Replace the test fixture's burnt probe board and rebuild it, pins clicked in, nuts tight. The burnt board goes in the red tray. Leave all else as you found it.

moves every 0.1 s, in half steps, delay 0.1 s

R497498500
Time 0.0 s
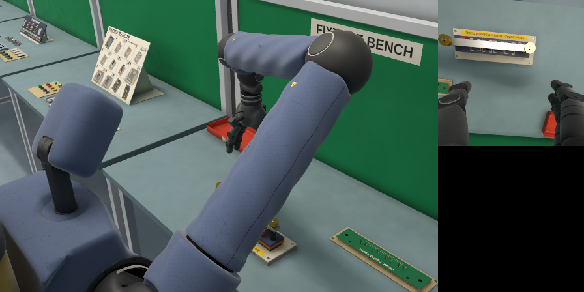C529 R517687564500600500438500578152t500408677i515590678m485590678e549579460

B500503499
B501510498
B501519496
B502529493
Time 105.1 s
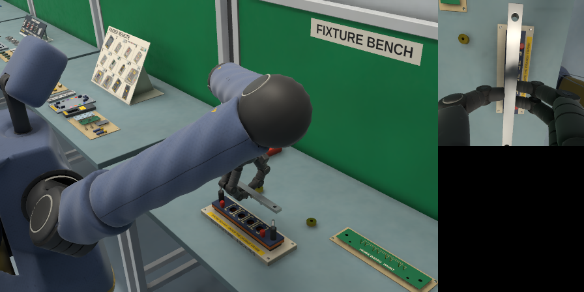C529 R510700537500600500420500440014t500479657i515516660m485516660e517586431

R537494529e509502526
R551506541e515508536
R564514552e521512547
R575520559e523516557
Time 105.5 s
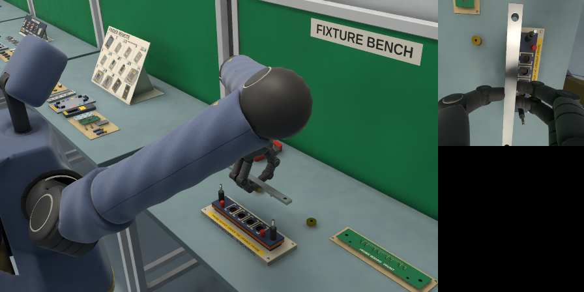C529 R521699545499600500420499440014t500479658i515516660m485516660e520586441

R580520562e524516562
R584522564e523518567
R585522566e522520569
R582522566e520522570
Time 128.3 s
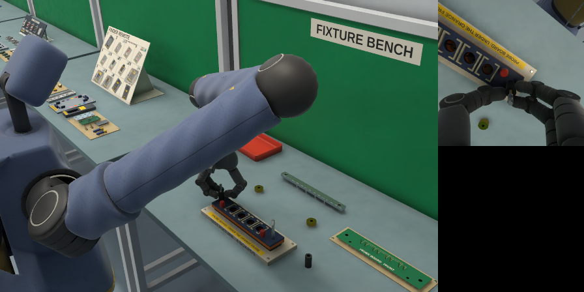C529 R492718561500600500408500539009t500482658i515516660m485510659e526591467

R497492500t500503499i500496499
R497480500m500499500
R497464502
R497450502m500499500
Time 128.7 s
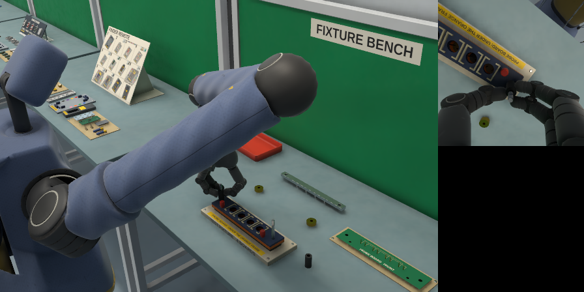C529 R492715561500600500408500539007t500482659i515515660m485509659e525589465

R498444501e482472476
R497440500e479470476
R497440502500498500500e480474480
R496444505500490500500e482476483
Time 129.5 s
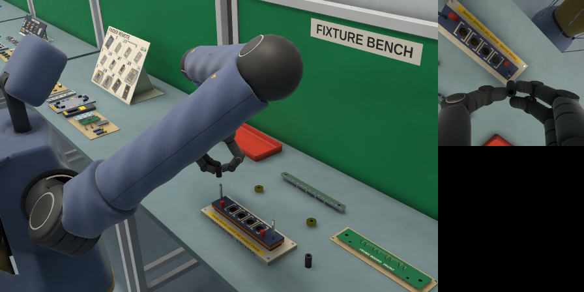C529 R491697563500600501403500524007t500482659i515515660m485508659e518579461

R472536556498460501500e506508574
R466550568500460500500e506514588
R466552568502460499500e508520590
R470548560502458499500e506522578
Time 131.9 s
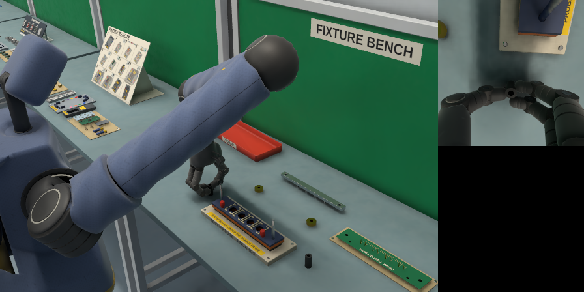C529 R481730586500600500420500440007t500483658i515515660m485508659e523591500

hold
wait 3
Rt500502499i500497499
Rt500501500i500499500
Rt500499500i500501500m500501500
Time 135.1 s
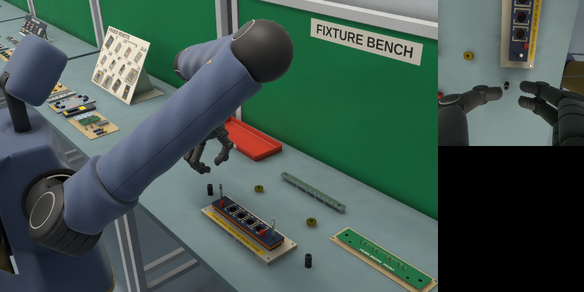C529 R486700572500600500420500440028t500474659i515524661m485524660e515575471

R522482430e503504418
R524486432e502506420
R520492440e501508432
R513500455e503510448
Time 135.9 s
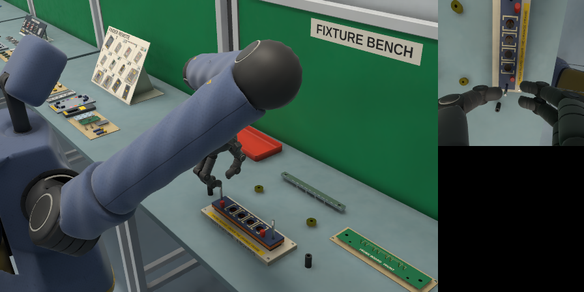C529 R493701551500600500420500440028t500474659i515524661m485524660e518580450

R498556497e524530512
R497544500e521526512
R498526501e515518506
hold
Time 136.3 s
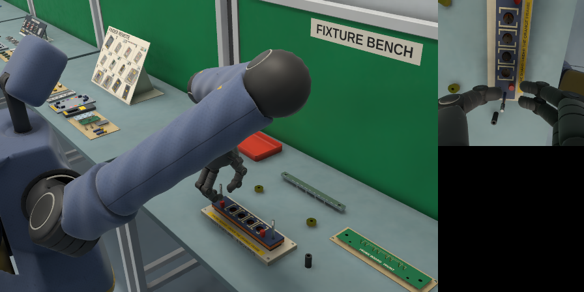C529 R494711550500600500420500440028t500474659i515524661m485524660e521584453

hold
hold
hold
R497508502t500502500i500499500m500499500
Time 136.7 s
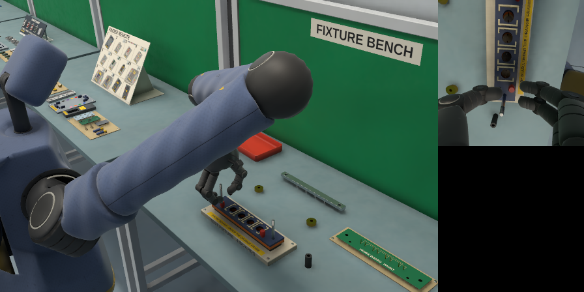C529 R494712550500600500420500440028t500474659i515524661m485524660e522584453

R496516501t500503499i500498499m500498499
R496528501t500504500i500496500m500497500
R496534501t500501500i500499500m500499500
R497530500t500502499i500498499m500498499
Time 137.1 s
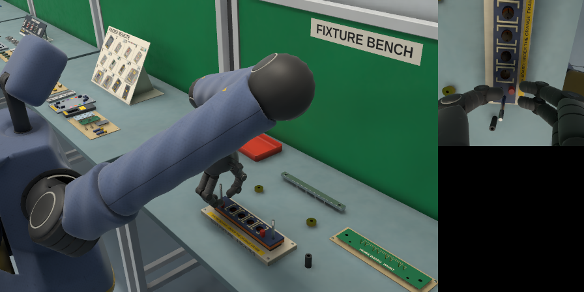C529 R493717550500600500420500440023t500477658i515522660m485522660e524588456

R498520501t500499500i500499500m500499500
Rt500501499i500498499m500498499
R496502501t500501501i500499501m500498501
Rt500501500i500499500m500499500e500500493
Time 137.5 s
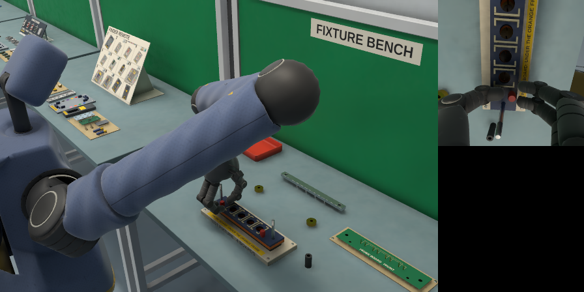C529 R494721550500600500420500440022t500477658i515521660m485521659e526590457

Rt500501501
Rt500503500i500496500m500496500
Rt500504500i500495500m500495500
Rt500504500i500495500
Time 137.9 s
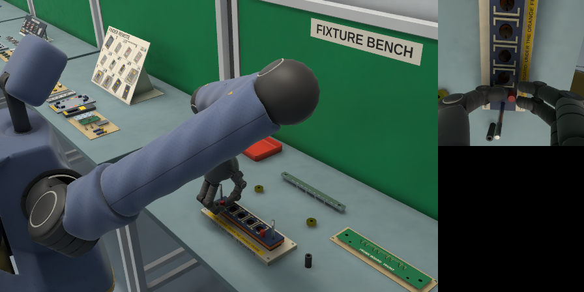C529 R493721550500600500420500440018t500479658i515519660m485520660e525590457

Rt500504500i500495500m500495500
Ri500495500m500500501
Rt500503500i500495500m500501500
Rt500499500i500495500
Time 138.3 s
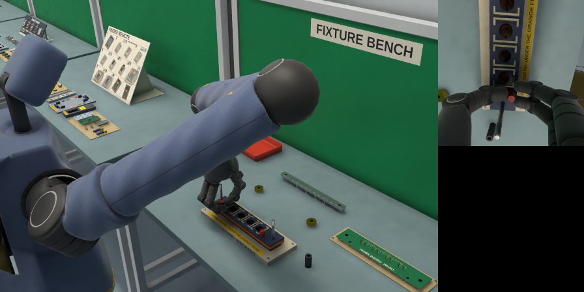C529 R493721550500600500420500440008t500483658i515513660m485515660e525590457

Ri500495500
Rt500508495i500494496m500492496
Rt500518489i500488492m500484492
Rt500521487i500486490m500481490
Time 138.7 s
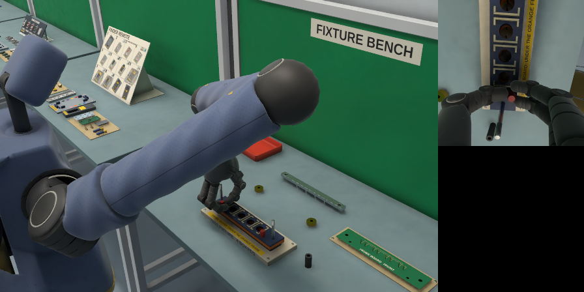C529 R493721550500600500420500440004t500484658i515507659m485516660e525590457

Ri500490493
Rt500518487i500492494m500479488
Rt500519487i500491494
Rt500521486i500489494m500476487
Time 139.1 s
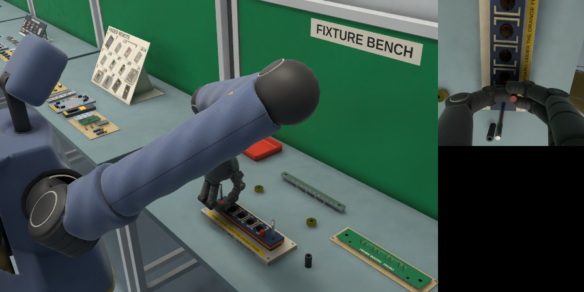C529 R494721550500600500420500440000t500489656i515500655m485515659e525590457

hold
Ri500489493m500475486
R497496500t500521485i500489492m500474485
R497494500
R497492500
R497490500
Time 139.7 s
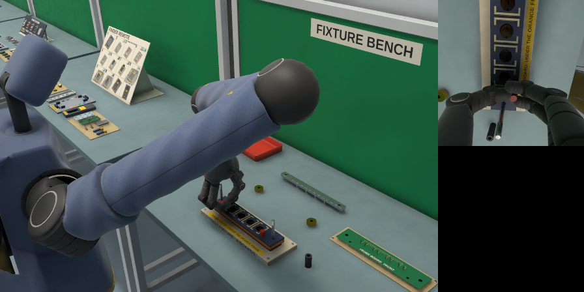C529 R494721550500600500420500440000t500490657i515499656m485515661e525589457

R497486500
R497484500
R497482500t500522484i500488491m500473483
R497482500
hold
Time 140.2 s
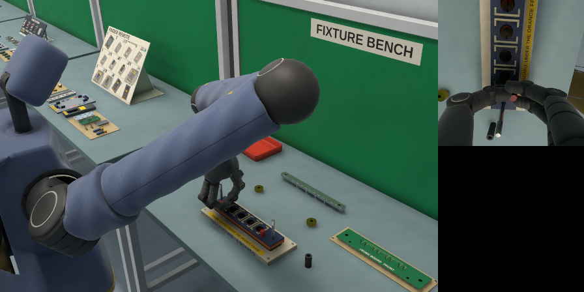C529 R493720550500600500420500440000t500490658i515499657m485515661e525589457

hold
hold
hold
R497484500
R497480500
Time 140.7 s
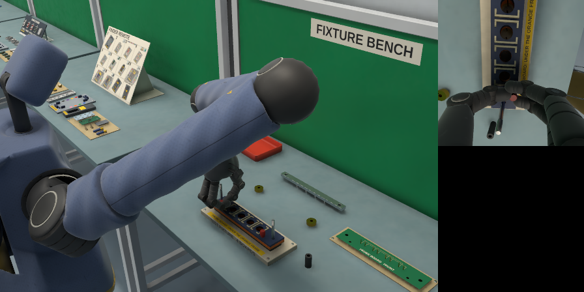C529 R493720550500600500420500440000t500490658i515499657m485515661e525589456

hold
hold
R498494501t500523484i500487491m500472482
hold
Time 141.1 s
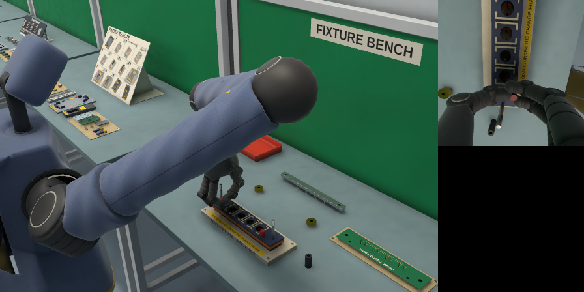C529 R493718550500600500420500440000t500490658i515499657m485515661e524588456

Rt500517488i500490493m500478487
Rt500506497i500497498m500491497
Rt500499500i500501500m500500501
Rt500498500i500502500m500501500
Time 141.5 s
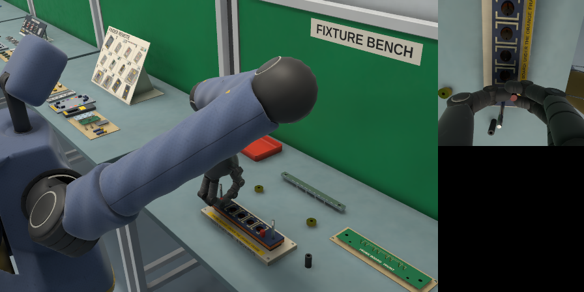C529 R493718550500600500420500440000t500490658i515498657m485516662e524588456

Rt500497499i500503499m500502499
Rt500496499i500504500m500503499
Rt500492500i500517502m500509498
Ri500517502m500507498
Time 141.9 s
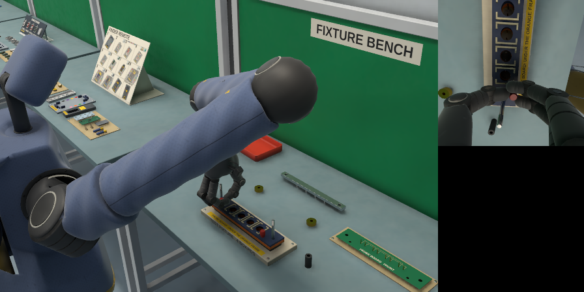C529 R493718550500600500420500440004t500485658i515503657m485519662e524588456

Ri500514502m500502499
Rm500497500
R497496500i500503501m500496500
R497486500e496494491
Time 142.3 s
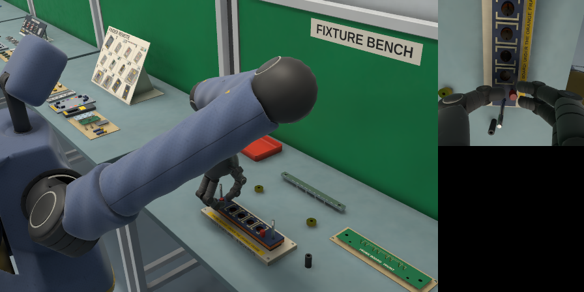C529 R493718550500600500420500440019t500479658i515519659m485522660e524588455

R497474500e491488484
R499462498m500499500e487484480
R502454496e485484471
R508456487e485486461
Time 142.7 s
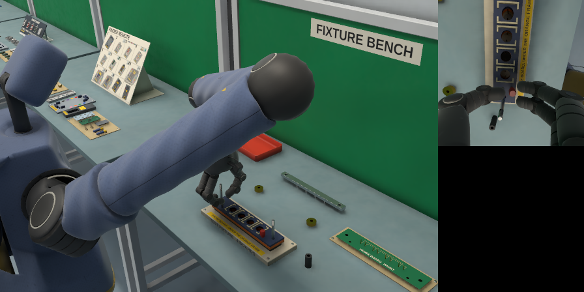C529 R494712550500600500420500440019t500479658i515519660m485520660e521584452

R516464478e489494456
R521472469e493502448
R530482460e494508439
R541486444e493516425
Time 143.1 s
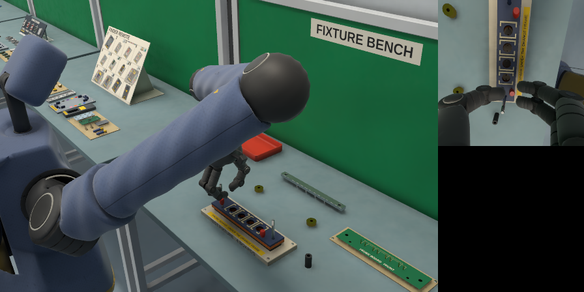C529 R498705544500600500420500440019t500479658i515520660m485520660e518583441

R549486433e491522409
R555486423e488526404
R553486425e484526409
R545490436e487524427
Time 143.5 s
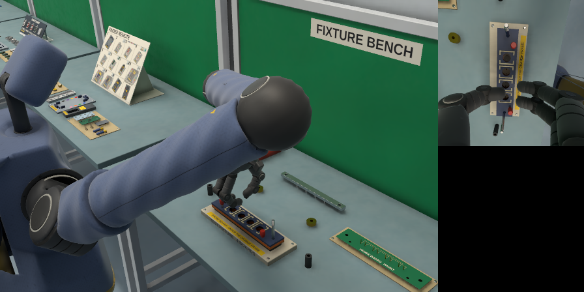C529 R509703529500600501420500440019t500479658i515520660m485520660e516588421

R535496451e491522444
R526506465e497520462
R518516474e502522473
R512528483e509524486
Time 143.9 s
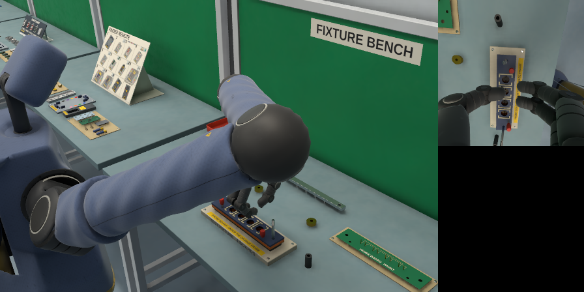C529 R516703519500600501420500440019t500479658i515520660m485520660e514592413

R506538491e514526492
R500536497e515522496
R497524500e510516497
R497512500e505510496
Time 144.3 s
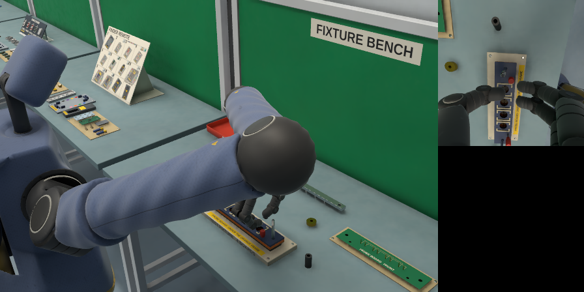C529 R518711517500600500420500440019t500479658i515520660m485520660e517596412

hold
hold
R497496502
hold
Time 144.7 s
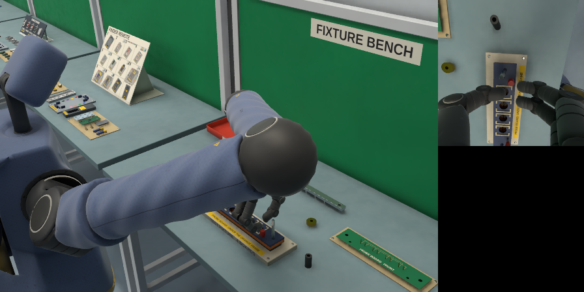C529 R518712516500600500420500440019t500479658i515520660m485520660e517596412

hold
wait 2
R497496502
hold
hold
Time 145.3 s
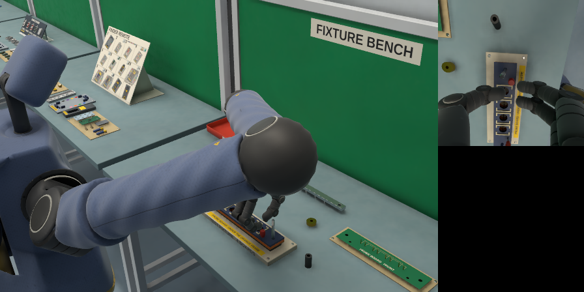C529 R518712517500600500420500440019t500479658i515520660m485520660e517596413

hold
R497508500
R498518501
R498528501
R498532501
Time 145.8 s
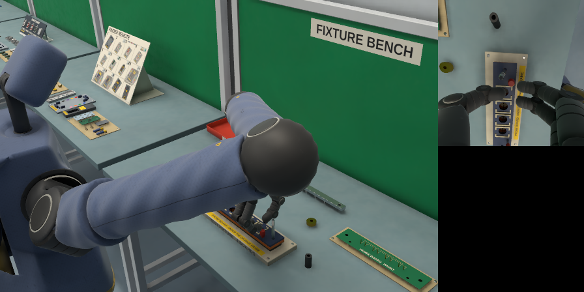C529 R518714517500600500420500440019t500479658i515520660m485520660e518597413

R497530500
R497520500
R497508500
hold
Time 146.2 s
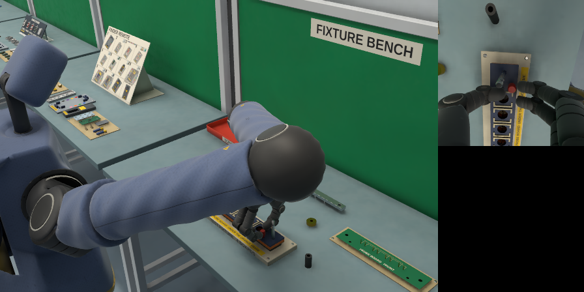C529 R518721517500600500420500440019t500479658i515520660m485520660e521601414

R498498501
Re499500496
hold
hold
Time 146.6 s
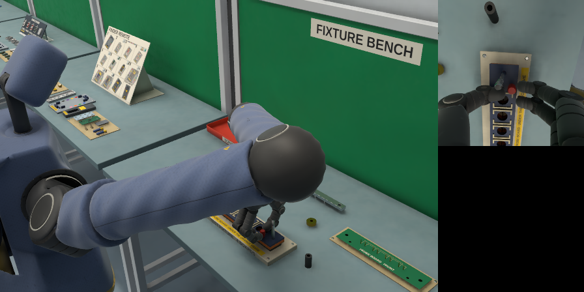C529 R518721517500600500420500440019t500479658i515520660m485520660e520600414

Rt500504500i500496500m500496500
Rt500505500m500495500
Ri500496500m500495500
Rt500504500i500496500m500495500
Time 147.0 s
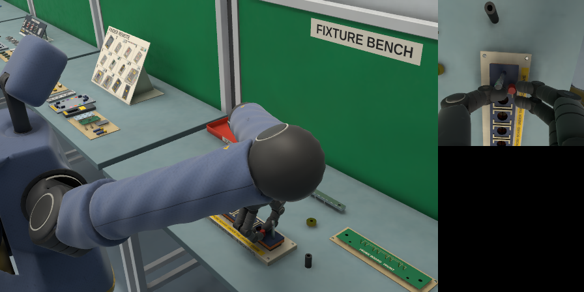C529 R518721517500600500420500440011t500483658i515516660m485516660e520600414

Rt500503500i500501500m500495500
Rt500503500i500501500m500495500
Rt500498500m500495500
Rt500500499m500500499
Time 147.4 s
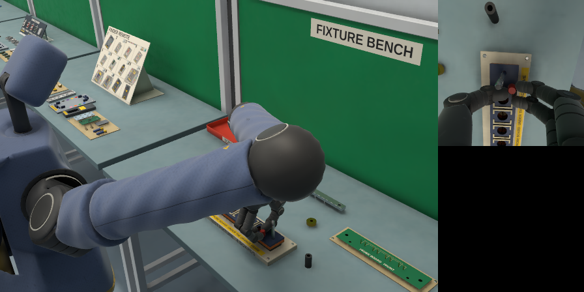C529 R518721517500600500420500440006t500485659i515517660m485510660e520600414

Rt500507496i500493497m500495497
Rt500513492i500489494m500491494
Rt500512493i500489495
Rt500510494m500495497
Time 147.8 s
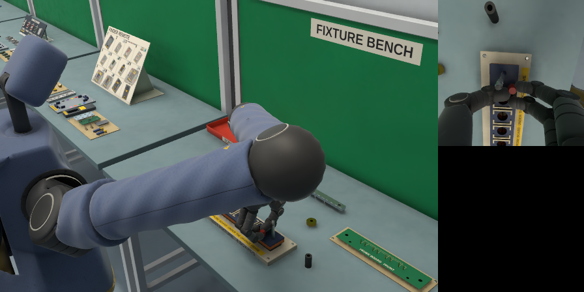C529 R518721517500600500420500440000t500488657i515516659m485503655e520601414

Rt500510495i500488495m500497499
hold
Rt500511494i500486494m500497499
Rt500514492i500484493m500495498
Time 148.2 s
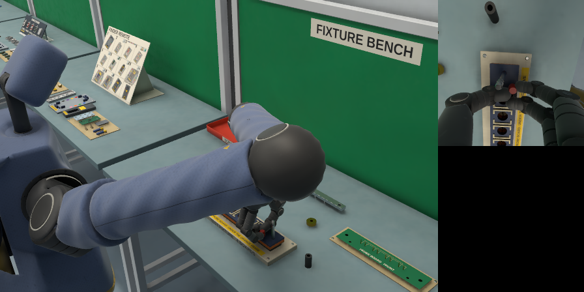C529 R518721517500600500420500440000t500489657i515516660m485502656e520600414

R497494500t500516490i500482491m500493496
R497492500t500518488i500480489m500492495
R497490500t500520485i500478487m500490493
R497488500t500521483i500476485m500489492
